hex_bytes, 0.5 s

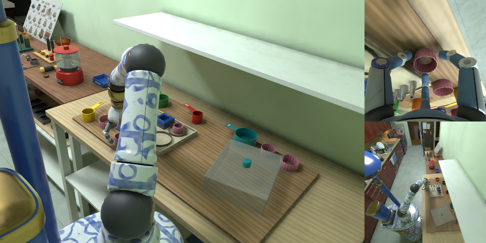R -193 684 979, -2 99 11, -92 -6 39, 64, tips 0 -40 147, 35 20 147, -35 20 146. Base. Camera 1585, 3 52 85, 100 -6 0

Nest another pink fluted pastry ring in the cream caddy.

800800800800800800C3C80089E8017727AD80188B7AB801800800800
